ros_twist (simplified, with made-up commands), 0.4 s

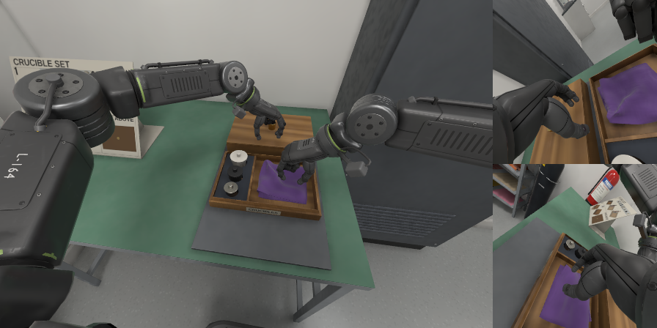R 442 -48 122, 0 0 -100, 18 98 0, 15, tips 13 20 104, 13 59 105, 6 36 62, -8 34 56, -18 33 49. L 603 20 119, 2 -4 -100, -35 93 -4, 44, tips 13 -13 105, 20 -70 106, 5 -69 105, -8 -33 55, -18 -33 50. Base. Camera 134 12 475, 69 11 -72, 15 -99 0

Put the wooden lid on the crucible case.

right_twist: {linear: {x: -0.033, y: -0.140, z: 0.035}, angular: {x: -0.02, y: 0.01, z: -0.37}}
right_gripper: {position: 0.015}
right_thumb: {thumb_x: 0.000, thumb_y: 0.000, thumb_z: 0.000}
right_index: {index_x: 0.000, index_y: 0.000, index_z: 0.000}
right_middle: {middle_x: 0.000, middle_y: 0.000, middle_z: 0.000}
right_ring: {ring_x: 0.000, ring_y: 0.000, ring_z: 0.000}
right_little: {little_x: 0.000, little_y: 0.000, little_z: 0.000}
left_twist: {linear: {x: 0.087, y: 0.011, z: 0.017}, angular: {x: -0.06, y: -0.02, z: 0.66}}
left_gripper: {position: 0.042}
left_thumb: {thumb_x: 0.000, thumb_y: 0.012, thumb_z: 0.000}
left_index: {index_x: 0.001, index_y: 0.016, index_z: -0.001}
left_middle: {middle_x: 0.000, middle_y: 0.015, middle_z: 0.002}
left_ring: {ring_x: -0.002, ring_y: 0.000, ring_z: 0.000}
left_little: {little_x: 0.000, little_y: 0.000, little_z: 0.000}
cmd_vel: {linear: {x: 0.000, y: 0.000}, angular: {z: 0.000}}
